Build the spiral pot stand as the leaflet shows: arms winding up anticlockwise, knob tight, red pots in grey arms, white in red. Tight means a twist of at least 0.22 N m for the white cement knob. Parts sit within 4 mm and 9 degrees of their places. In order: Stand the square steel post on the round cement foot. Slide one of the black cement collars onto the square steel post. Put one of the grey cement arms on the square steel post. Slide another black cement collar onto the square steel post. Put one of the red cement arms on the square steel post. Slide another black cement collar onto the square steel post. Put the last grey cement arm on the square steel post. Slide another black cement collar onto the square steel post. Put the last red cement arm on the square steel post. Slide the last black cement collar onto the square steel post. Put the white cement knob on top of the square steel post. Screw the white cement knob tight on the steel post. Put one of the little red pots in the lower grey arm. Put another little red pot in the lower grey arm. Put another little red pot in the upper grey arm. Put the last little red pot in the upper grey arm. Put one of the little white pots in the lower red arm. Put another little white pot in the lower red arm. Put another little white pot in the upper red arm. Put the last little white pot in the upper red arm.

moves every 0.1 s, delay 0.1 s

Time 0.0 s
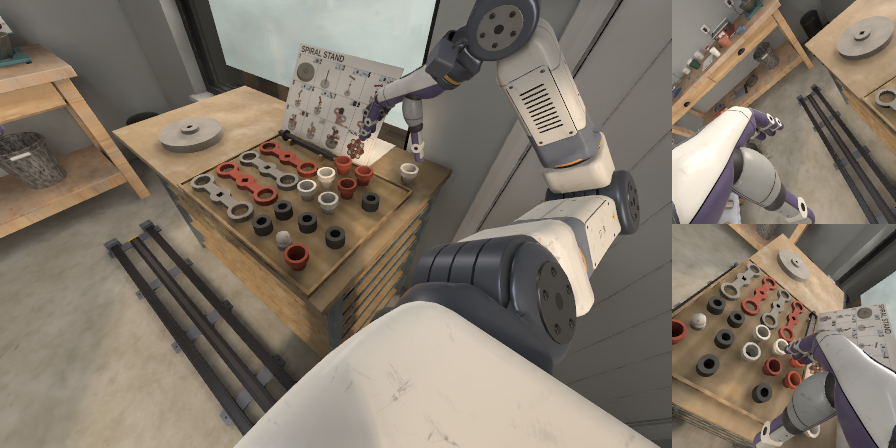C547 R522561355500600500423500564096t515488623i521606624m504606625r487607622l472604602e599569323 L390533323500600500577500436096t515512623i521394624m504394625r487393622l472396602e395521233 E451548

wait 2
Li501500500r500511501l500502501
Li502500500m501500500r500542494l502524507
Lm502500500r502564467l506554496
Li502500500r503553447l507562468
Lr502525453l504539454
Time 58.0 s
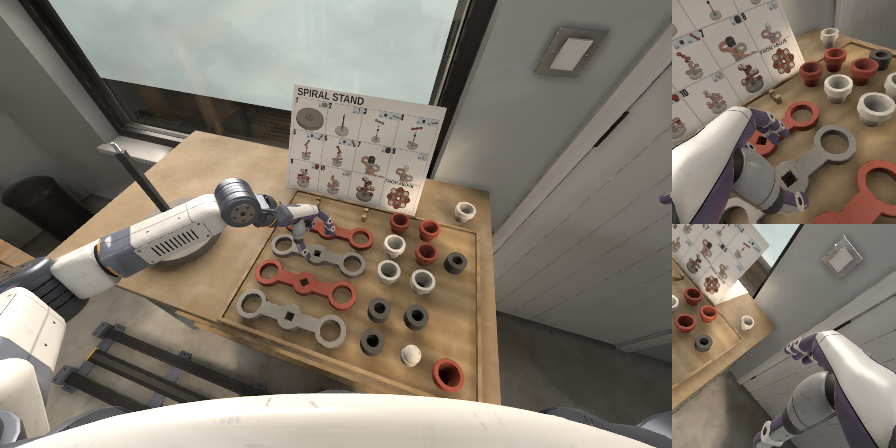C552 R611560294500600500498500600096t515488623i521606624m504606625r487607622l472604602e637568215 L486629335535590475442499418071t515496625i524411626m506411625r490460566l479461559e386590282 E500552

hold
hold
hold
hold
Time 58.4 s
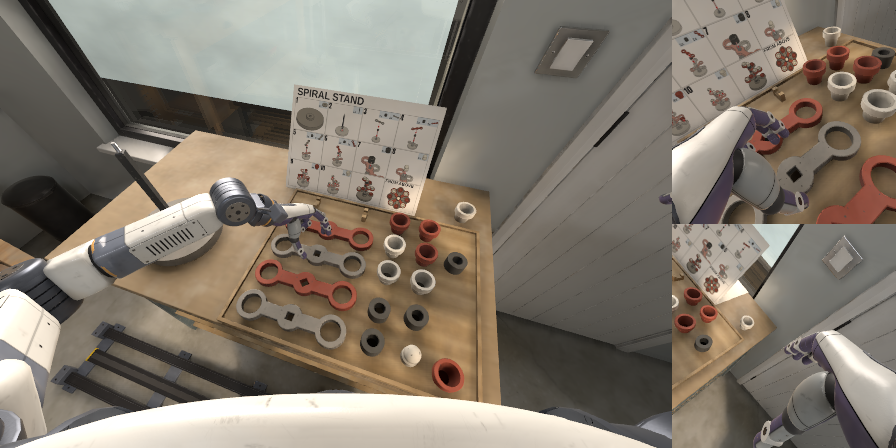C552 R611560294500600500498500600096t515488623i521606624m504606625r487607622l472604602e637568215 L485629335535590475442499418071t515496625i524411626m506411625r490460566l479461559e385590281 E500552

L500509500
L500519500
L500527499
L500526500
L500523500
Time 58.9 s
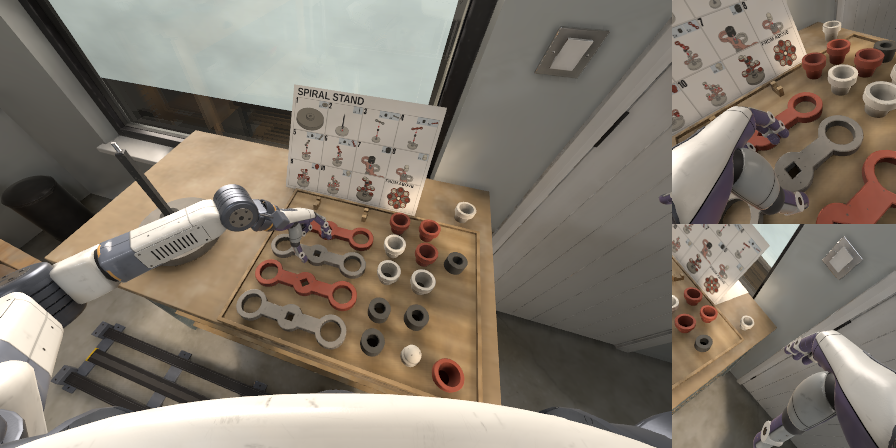C552 R611560294500600500498500600096t515488623i521606624m504606625r487607622l472604602e637568215 L485634335535590475442499418071t515496625i524411626m506411625r490460566l479461559e386592280 E500552

L500518500
L500511500
L500507499500500501500
L500506499
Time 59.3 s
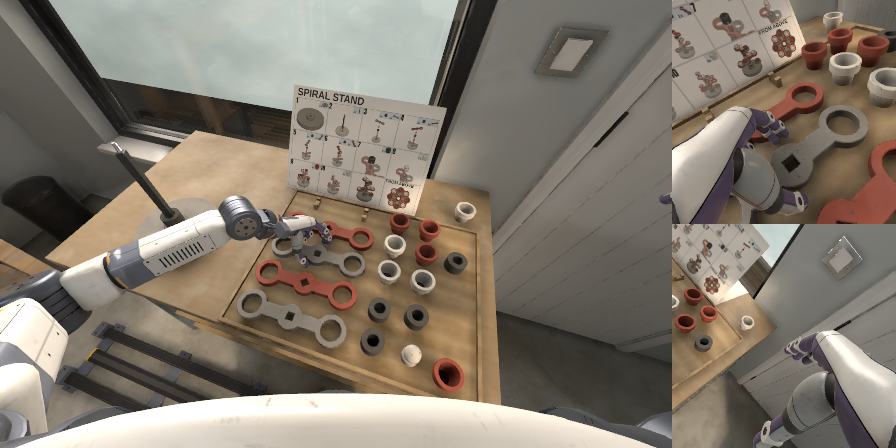C551 R611560294500600500498500600096t515488623i521606624m504606625r487607622l472604602e637568216 L485641336536590476442501418070t515496625i524411626m507411625r490460566l479461559e387594279 E500552

hold
hold
Lt500497500i500504500m499505501
hold
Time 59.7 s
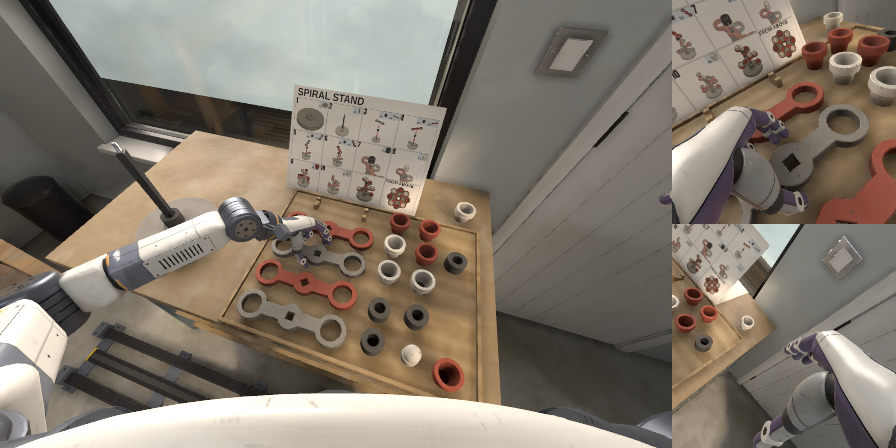C551 R611560294500600500498500600096t515488623i521606624m504606625r487607622l472604602e637568215 L485641336535591477442502418070t515496625i524411626m507411625r490460566l479461559e387594278 E500552

Lt500497500i500504500m499505500
Lt500497500i500504500m499505500
Lt500497500i500504500m499505500
Lt500497500i500504500m499505500
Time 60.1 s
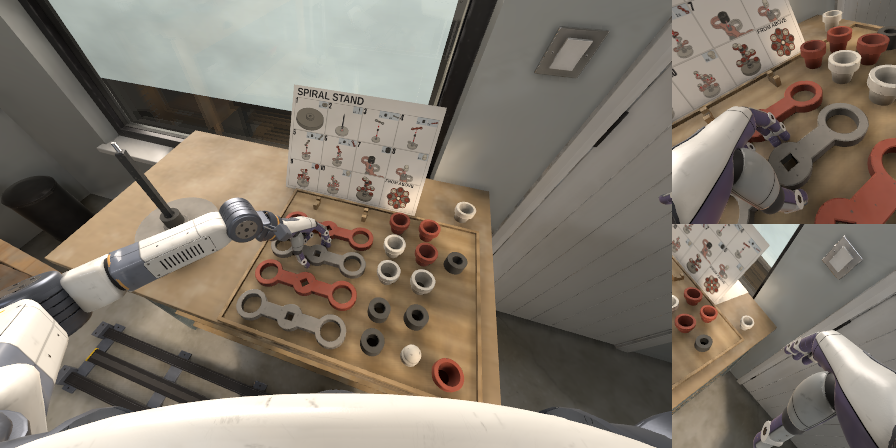C552 R611560294500600500498500600096t515488623i521606624m504606625r487607622l472604602e637568215 L485641335535591476442501418061t515492625i524416626m507417625r490460566l479461559e387595278 E500552

Lt500497500i500505500m499505500
Lt500496500i500505500m499505500
Lt500496500i500505500m499505500
Lt500496500i500502500m499501500
Lt500494499i500503499m499503499r500500499
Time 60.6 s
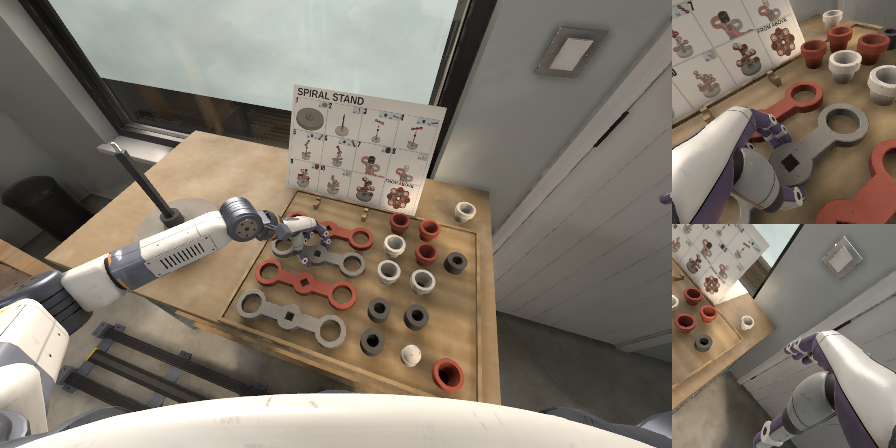C552 R611560294500600500498500600096t515488623i521606624m504606625r487607622l472604602e637568215 L485641335535591476442500418052t515488625i524421626m507421625r490460566l479461559e387595279 E500552

Lt501481497i499510498m499509498r500500497l500499498
Lt502468493i498517497m499516496l500500497
Lt503466491i498519496m499517496r500500497l501500497
L499494500t503465491i498521496m499518496r500500497l501499498
L499480500t503465491i498521496l501499498e496489505
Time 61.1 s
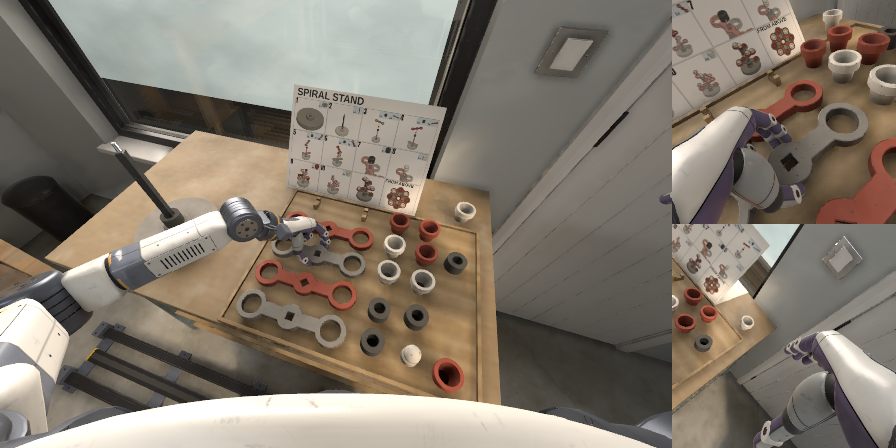C552 R611560294500600500498500600096t515488623i521606624m504606625r487607622l472604602e637568215 L485641335534591475442500418048t515485624i524422625m506423624r491460563l479461556e387594279 E500552

L497464500r500500497l500500498
L494452499500499500500t503464490l500500498
L485449497500497500500r499500497l500500498
L476447495500495500500
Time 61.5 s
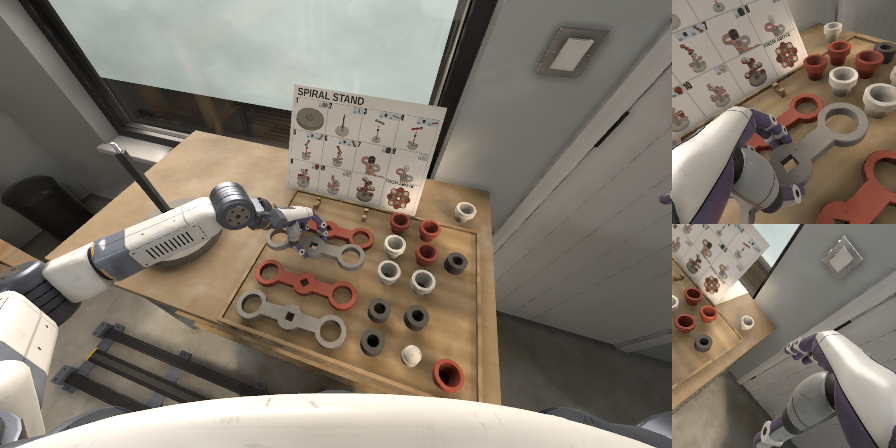C552 R611560294500600500498500600096t515488623i521606624m504606625r487607622l472604602e637568215 L483629335534591475443499418048t514486624i524423625m506424625r491460560l479460554e385590280 E500552

L467448493500494500500r500499497l500499498
L463450492500493500500
L462450492500493500500
L462450492500493500500r499499499l500499499
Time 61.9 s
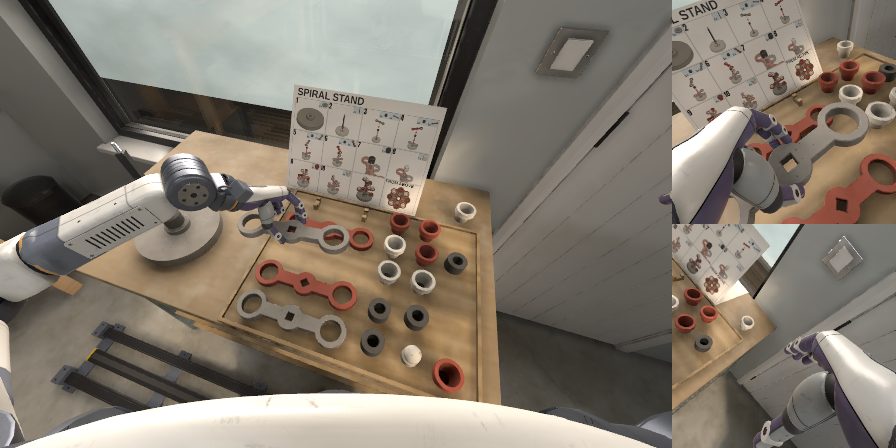C552 R611560294500600500498500600096t515488623i521606624m504606625r487607622l472604602e637568215 L471610332536591479450500413048t514486624i524423625m506423625r490459557l479459552e376580275 E500552

L462450492500493500500
L461451493500493500500
L459452496499492500500t504464490r500498499
L457453500500492499500
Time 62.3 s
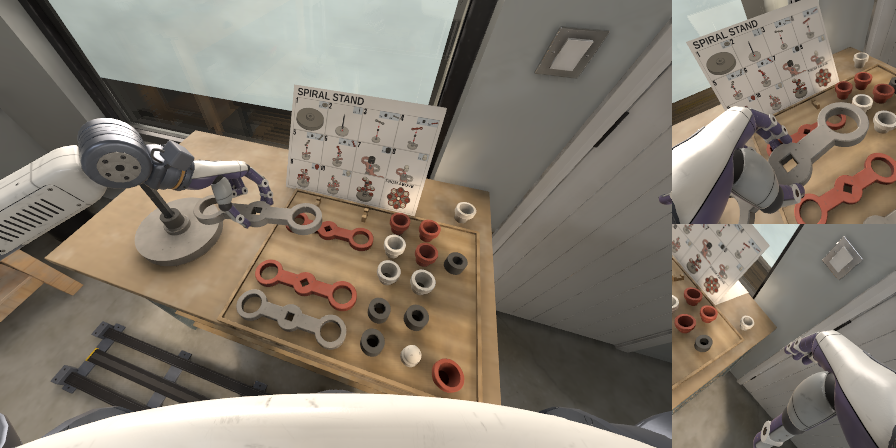C552 R611560294500600500498500600096t515488623i521606624m504606625r487607622l472604602e637568215 L457591329538591483459500409048t514486624i524423625m506423625r490458557l478458551e367568265 E500552

L455456505500492499500
L453460510500491500500
L452465516500491500500
L451469522500491500500
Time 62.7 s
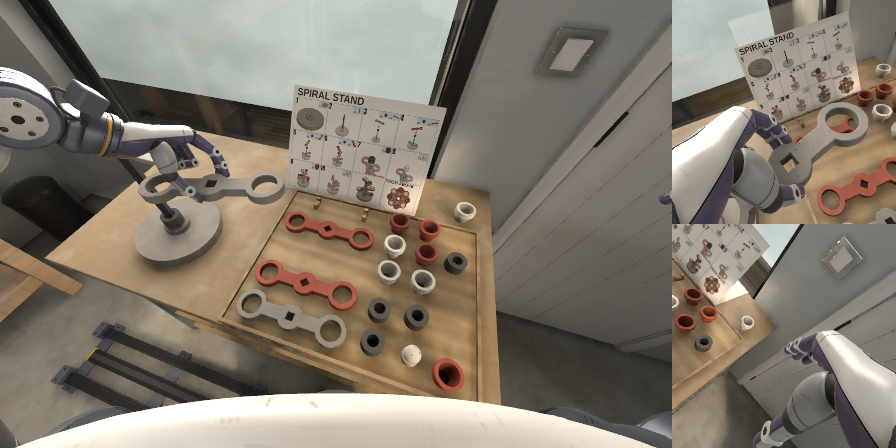C552 R611560294500600500498500600096t515488623i521606624m504606625r487607622l472604602e637568215 L440575331540591487469500405048t514486624i524423625m506423625r490457556l478458551e362559255 E500552

L451473527500491500500
L451477531500491500500
L451480533500490500500e502496509
L451483535500490500500
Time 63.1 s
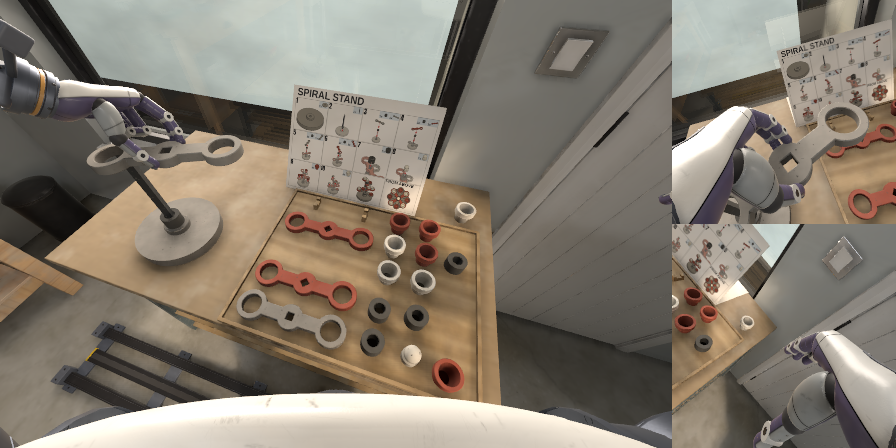C552 R611560294500600500498500600096t515488623i521606624m504606625r487607622l472604602e637568215 L421565341542590492481501402048t515486624i524423625m506423625r490457556l478458551e361557254 E500552

L452485535500491501500
L453488536501492501500
L459498533501493501500
L468511529
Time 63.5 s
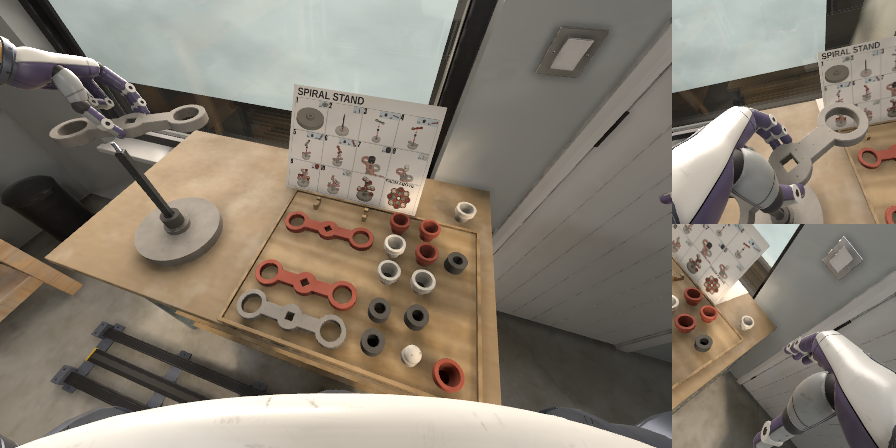C552 R611560294500600500498500600096t515488623i521606624m504606625r487607622l472604602e637568215 L403560355542590498492501400048t515486624i524423625m506423625r490457556l478458551e363556260 E500552

L480517520
L490513511
L496505504
hold
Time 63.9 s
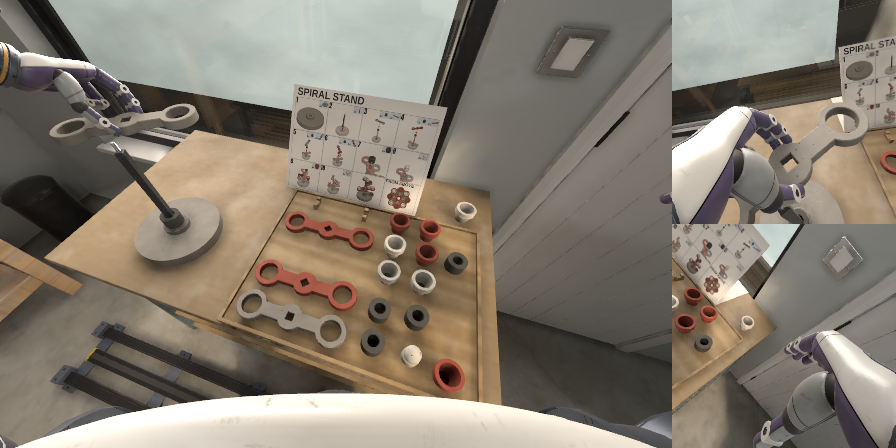C552 R611560294500600500498500600096t515488623i521606624m504606625r487607622l472604602e637568215 L395565361542591499495501400048t515486624i524423625m506423625r490457556l478458551e365558264 E500552

hold
hold
hold
L491501491
L482503482499500501500
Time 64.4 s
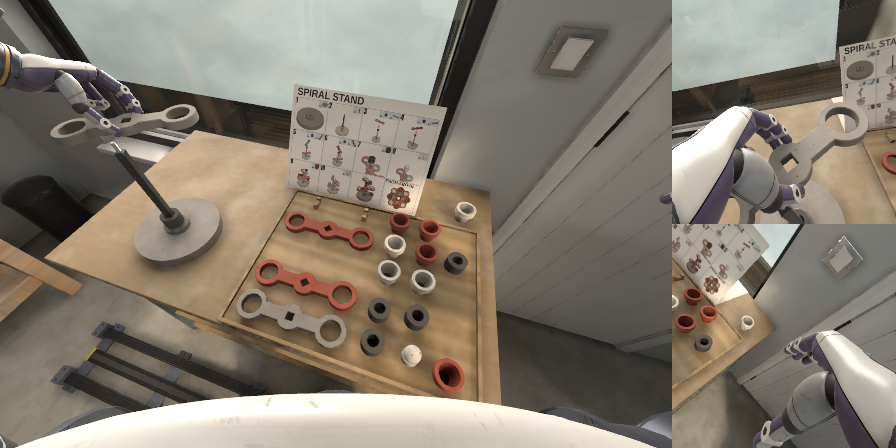C552 R611560294500600500498500600096t515488623i521606624m504606625r487607622l472604602e637568215 L395565362542591499495501400048t515486624i524423625m506423625r490457556l478458551e365558264 E500552

L477507478499500502500
L482511482
L490516490
L497518497
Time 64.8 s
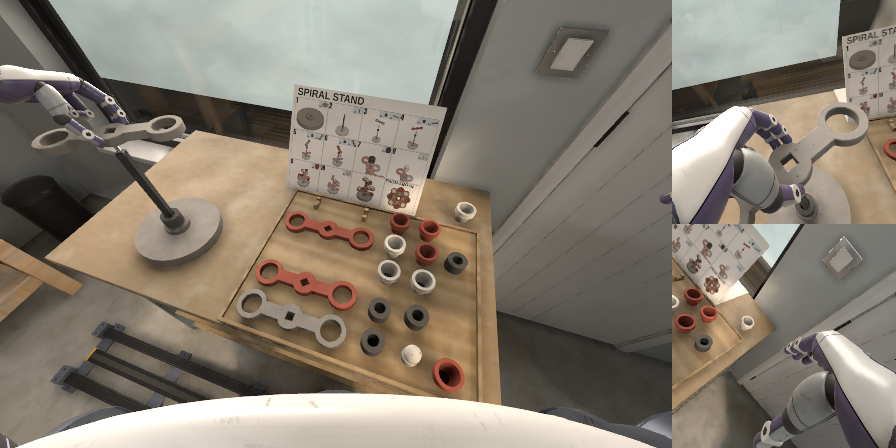C552 R611560294500600500498500600096t515488623i521606624m504606625r487607622l472604602e637568215 L388569355540591498495500400048t515486624i524423625m506423625r490457556l478458551e362557255 E500552

L500517500
L500515500
L499519499
L500527499
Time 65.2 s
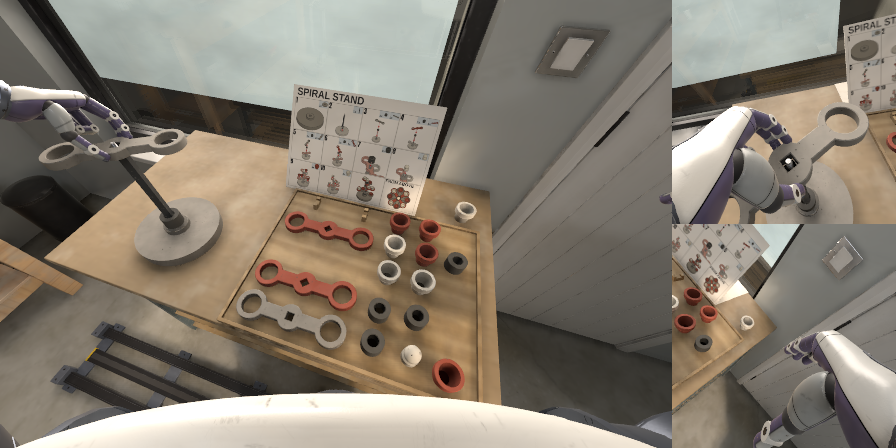C552 R611560294500600500498500600096t515488623i521606624m504606625r487607622l472604602e637568215 L387576354540591498495500400048t515486624i524423625m506423625r490457556l478458551e361558253 E500552

L500536500
L500541500
L500542500
L500542499
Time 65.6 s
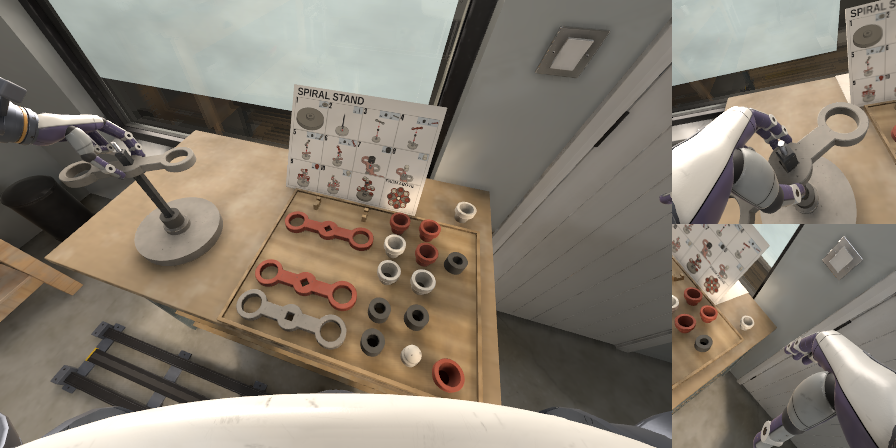C552 R611560294500600500498500600096t515488623i521606624m504606625r487607622l472604602e637568215 L387587354540591498494500400048t515486624i524423625m506423625r490457556l478458551e361559251 E500552

L500542500e500505498
L500543500e500504498
L500542500500500500500
L500542499
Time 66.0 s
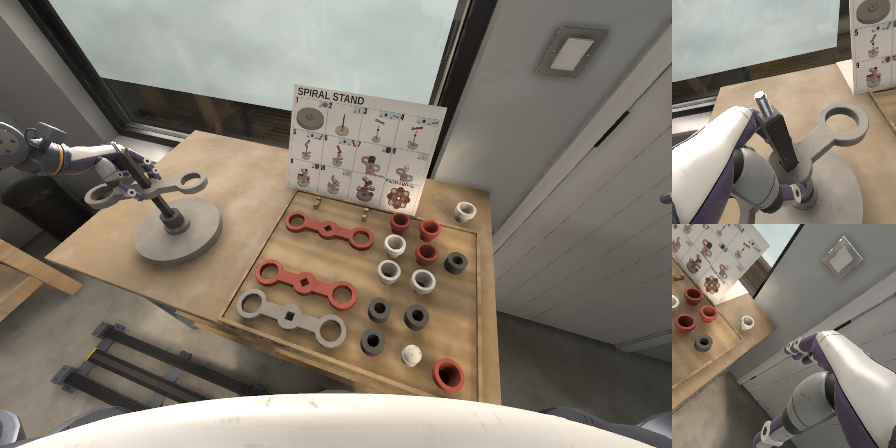C552 R611560294500600500498500600096t515488623i521606624m504606625r487607622l472604602e637568215 L387604354540591498494500400048t515486624i524423625m506423625r490457556l478458551e361561249 E500552

L500537499
L500532500
L500523500
L500516500
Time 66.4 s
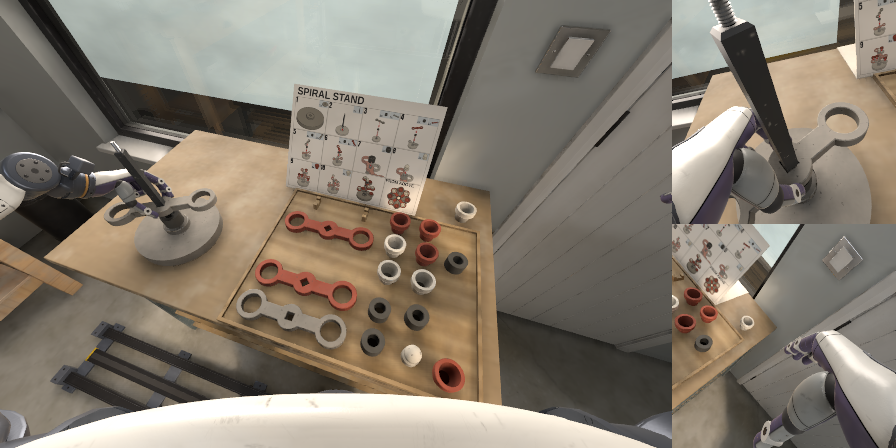C552 R611559294500600500498500600096t515488623i521606624m504606625r487607622l472604602e637568215 L387618354541591498494500400048t515486624i524423625m506423625r490457556l478458551e361564250 E500552

L500507500
hold
hold
hold
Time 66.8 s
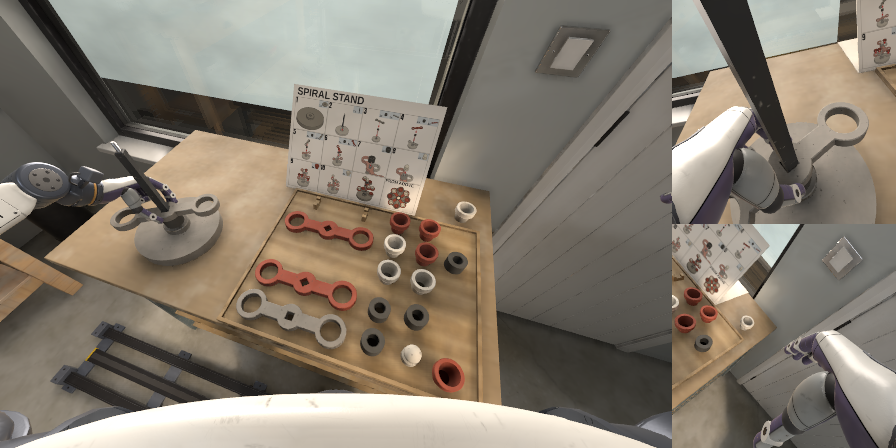C552 R611559294500600500498500600096t515488623i521606624m504606625r487607622l472604602e637568215 L387622354540591498495500400048t515486624i524423625m506424625r490457556l478458551e362566251 E500552

L501502500t502472494i498516497m500513497
Lt501490499i499505499m500504499
Lt500501500i500499500m500499500
L500501499t500503500i500497500m500497500
Lt500504500i500495500m500495500
Lt500510499i500488500m500488500r500502503l500501504
L500500500t500507500i500490500m500489500r500501503l500501503
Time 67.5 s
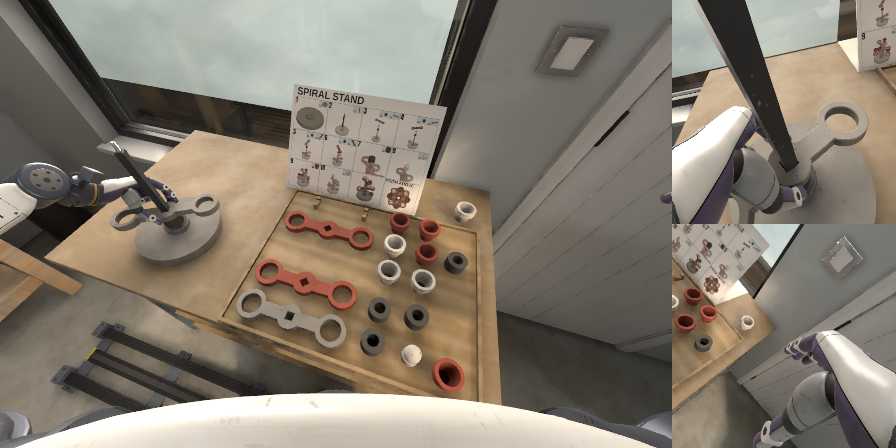C552 R611559294500600500498500600096t515488623i521606624m504606625r487607622l472604602e637568215 L387623354540591498494500400056t515490624i524419625m506419625r490457556l478458551e362566250 E500552

Lt500504500i500495500m500494500r500502506l501502506
Lt500499500r500501503l500501503
Lm500502500l500500503
Lr500500502l500500502
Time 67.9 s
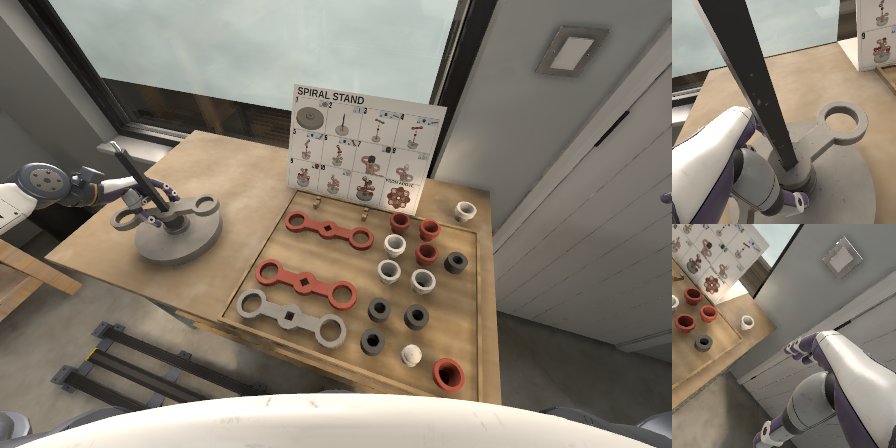C552 R611559294500600500498500600096t515488623i521606624m504606625r487607622l472604602e637568215 L387623354540591498494500400070t515496624i524411626m506411625r490459561l479460556e362566251 E500552

hold
L499498501r500500502
L491490503r500500502l501500501
L482480506r500500502
L474472507500501500500r500500502
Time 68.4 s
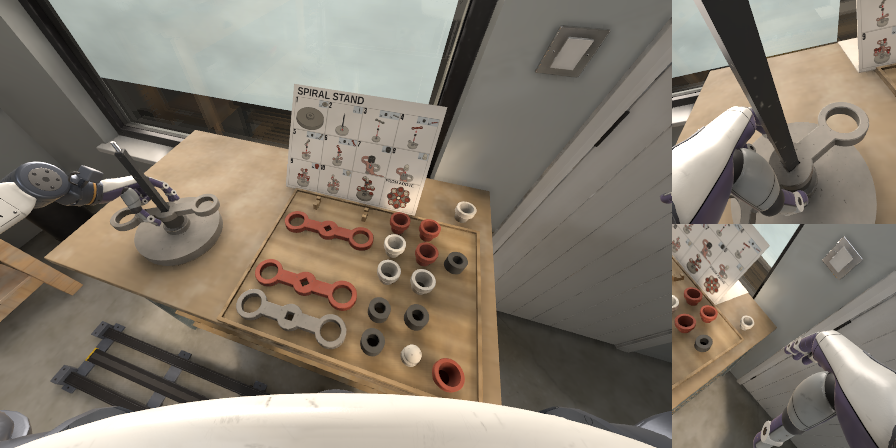C552 R611559294500600500498500600096t515488623i521606624m504606625r487607622l472604602e637568215 L386622354541591497494500400068t515495624i524412626m506412625r490459564l478461558e362566251 E500552

L473469506500502500500l500500501
L474467497499507500500r500501501
L478467486499513500500
L485471474499519500500
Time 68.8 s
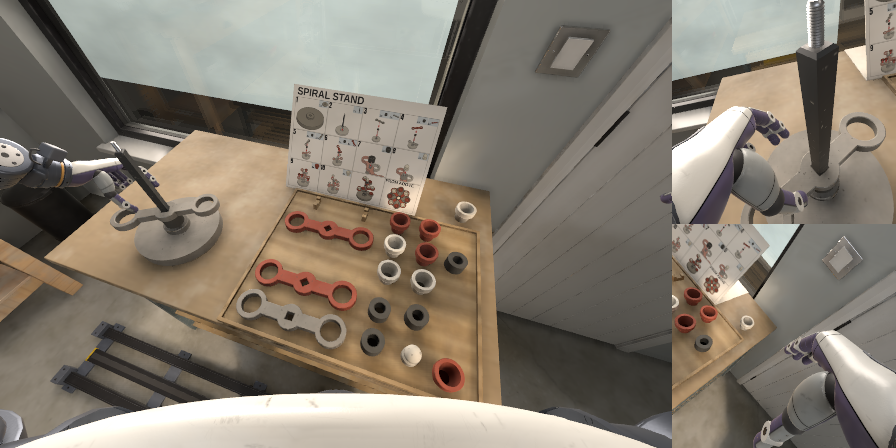C552 R611559294500600500498500600096t515488623i521606624m504606625r487607622l472604602e637568215 L377611356540591496491499400068t515494624i524412626m506412625r490459566l479461560e362565253 E500552

L493477468499521500500
L498482465499522500500
L500483465498522499500
L503485465498522499500
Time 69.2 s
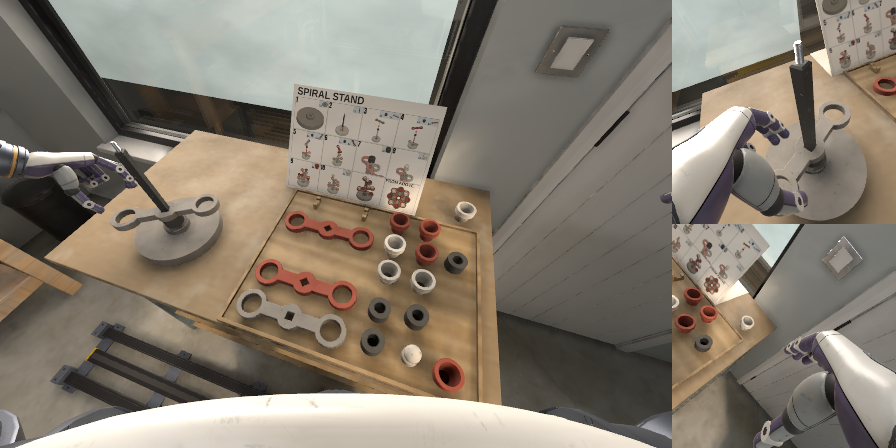C552 R611559294500600500498500600096t515488623i521606624m504606625r487607622l472604602e637568215 L373601345538591485466499406068t515495624i524412626m506412625r490460566l479461560e361561251 E500552

L506486466498522499500
L510488467498522500500
L514491468498522500500
L521494471498522500500
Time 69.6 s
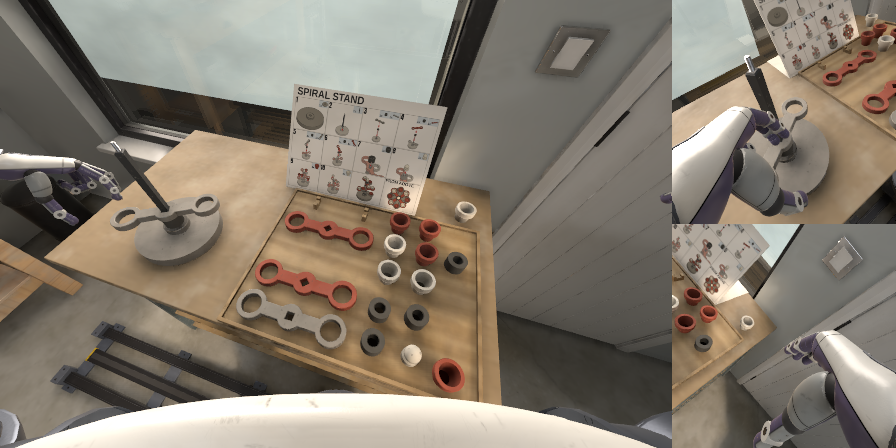C552 R611559294500600500498500600096t515488623i521606624m504606625r487607622l472604602e637568215 L375595331532591473441497419068t515495624i524412626m506412625r490460566l479461560e360559248 E500552

L527496473498522499500
L536500476498522499500
L543503479498522499500
L551508482499522500500e502505508
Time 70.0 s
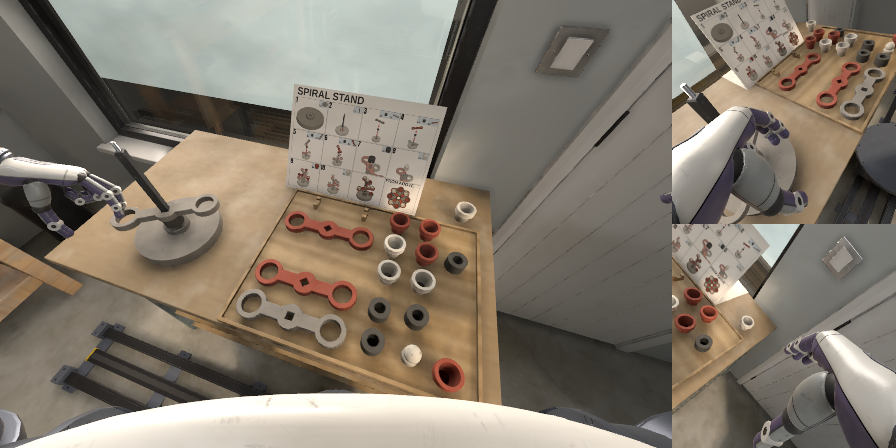C552 R611559294500600500498500600096t515488623i521606624m504606625r487607622l472604602e637568215 L384594321523590464421496439068t515495624i524412626m506412625r490460566l479461560e360558246 E500552

L557510484499522499500e503506511
L560512485499521499500e505511516
L561512485498521499500
L561513484498521500500
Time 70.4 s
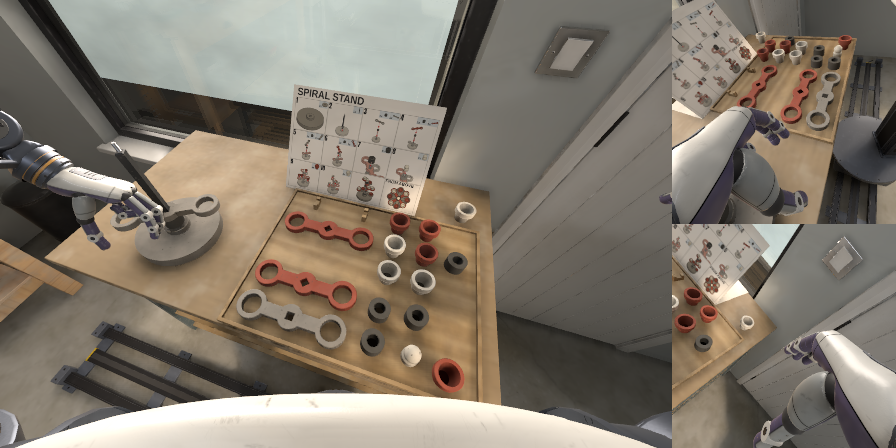C552 R611560294500600500498500600096t515488623i521606624m504606625r487607622l472604602e637568215 L407598313511590457405496468068t515495624i524412626m506412625r490460566l479461560e361563252 E500552

L562512484498521500500
L561512484499521499500
L561511485499521499500
L561512484499522499500
